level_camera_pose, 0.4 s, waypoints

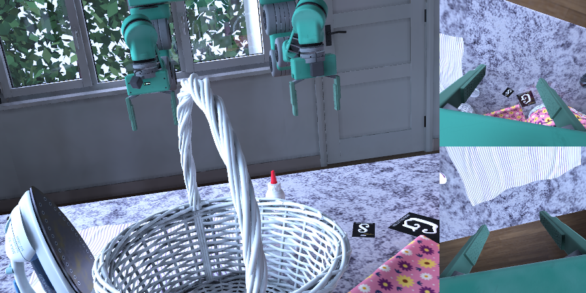R -215 274 1198, 0 100 0, -100 0 -5, 104. L 227 289 1195, 0 100 0, 100 0 5, 104. Base. Camera 540, -4 29 96, 99 13 0
R446569550500600500400500495104 L557572549500600500600500505104 B500500500

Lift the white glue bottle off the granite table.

B538527546
